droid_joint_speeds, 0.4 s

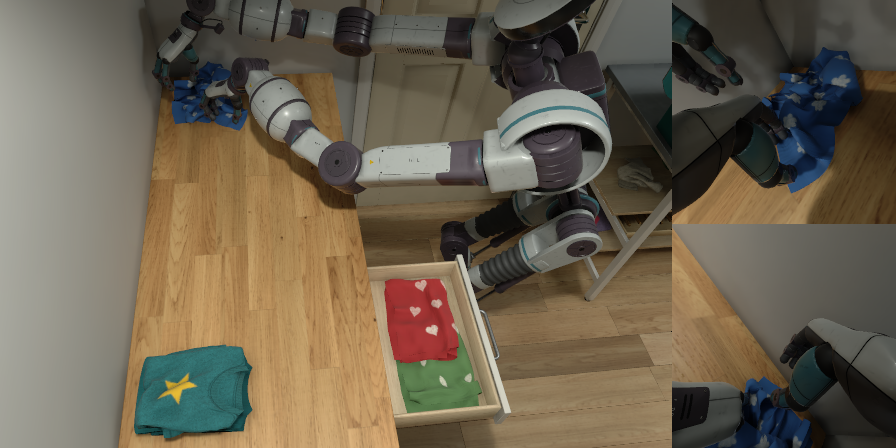R joints 102 16 -32 33 58 -71 -38, 1045 -234 953, 0 0 -100, 77 63 0, 52, tips 21 22 153, 30 94 155, 6 95 155. L joints 93 -5 -63 53 29 -65 39, 923 -234 829, 1 -1 -100, -97 25 -1, 51, tips 21 -22 153, 30 -94 154, 6 -94 154. Torso joints 423. Base. Camera 499 1084 2019, 2 -61 -79, -99 -10 5

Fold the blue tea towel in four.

[0.00, 0.00, 0.00, 0.00, 0.00, 0.00, 0.00, 0.56, 0.000, 0.000, 0.000, 0.000, 0.000, 0.000, 0.000, 0.000, 0.000, -0.01, 0.00, 0.00, -0.01, -0.01, 0.01, 0.00, 0.57, 0.000, 0.000, 0.000, 0.000, 0.000, 0.000, 0.000, 0.000, 0.000, 0.000, 0.000, 0.000, 0.000]
